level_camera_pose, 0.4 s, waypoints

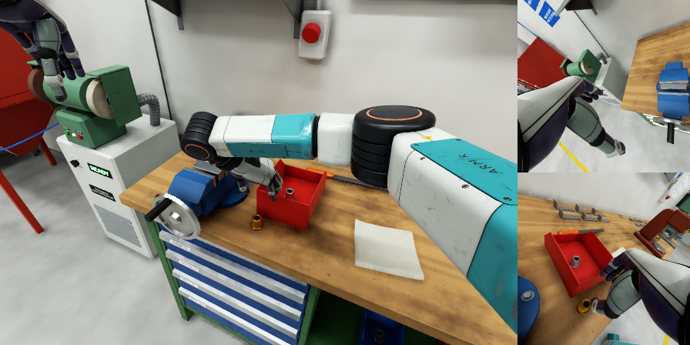R 0 411 496, 2 98 19, 99 -4 11, 45, tips 15 18 122, 21 77 123, 4 78 123, -12 78 120, -28 80 107. L -316 125 431, 0 100 0, 32 0 -95, 93, tips 15 10 122, 21 -103 119, 4 -105 123, -13 -106 119, -28 -101 98. Camera 1446, 0 59 81, 100 0 0
R500603374502598519599496511045t500500500i500500500m500500500r500500500l500500500 L421531358500600500532500405093t500500500i500500500m500500500r500500500l500500500

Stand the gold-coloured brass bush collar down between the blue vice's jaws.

R497614372506597524598498482045r500499500
